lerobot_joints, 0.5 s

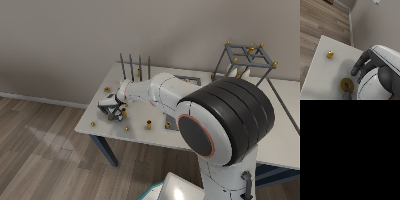R joints -59 23 107 46 28 -78, 300 585 833, -5 3 -100, 6 100 3, 30, tips 23 31 156, 23 103 158, 9 62 105, -14 57 94, -30 55 84. Torso joints 424. Base. Head 27 49. Camera 10 193 1487, 58 29 -76, 45 -89 0
{"j1.pos": -58.9, "j2.pos": 23.1, "j3.pos": 107.0, "j4.pos": 45.5, "j5.pos": 27.9, "j6.pos": -77.8, "grip.pos": 22, "thumb_x.pos": 22.7, "thumb_y.pos": 31.1, "thumb_z.pos": 156.4, "index_x.pos": 23.0, "index_y.pos": 102.5, "index_z.pos": 158.3, "middle_x.pos": 9.1, "middle_y.pos": 62.2, "middle_z.pos": 105.3, "ring_x.pos": -14.2, "ring_y.pos": 56.6, "ring_z.pos": 93.8, "little_x.pos": -30.1, "little_y.pos": 55.2, "little_z.pos": 84.4, "t1.pos": 424.4, "forward.pos": 0.0, "left.pos": 0.0, "turn_left.pos": 0.0, "pan.pos": 26.6, "tilt.pos": 49.3}

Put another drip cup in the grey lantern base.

{"j1.pos": -59.1, "j2.pos": 24.8, "j3.pos": 107.6, "j4.pos": 50.5, "j5.pos": 26.2, "j6.pos": -82.2, "grip.pos": 20, "thumb_x.pos": 23.7, "thumb_y.pos": 33.3, "thumb_z.pos": 154.5, "index_x.pos": 24.0, "index_y.pos": 99.5, "index_z.pos": 156.2, "middle_x.pos": 9.2, "middle_y.pos": 62.3, "middle_z.pos": 104.7, "ring_x.pos": -14.4, "ring_y.pos": 57.3, "ring_z.pos": 93.2, "little_x.pos": -29.7, "little_y.pos": 55.5, "little_z.pos": 84.1, "t1.pos": 424.3, "forward.pos": 0.0, "left.pos": 0.0, "turn_left.pos": 0.0, "pan.pos": 26.6, "tilt.pos": 49.3}
